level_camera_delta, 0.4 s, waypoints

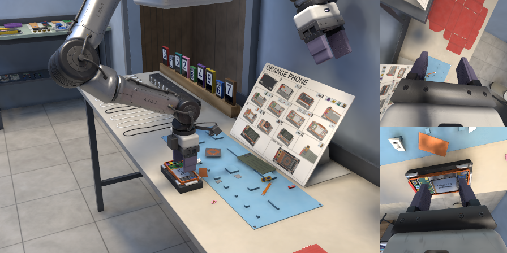R -18 586 1057, 0 100 0, 45 0 -89, 61. L 304 204 844, 37 83 -42, -76 1 -65, 63. Base. Camera 645, 0 41 91, 100 0 0

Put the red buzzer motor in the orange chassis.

R508499499500501500500 L500500500 B500500500
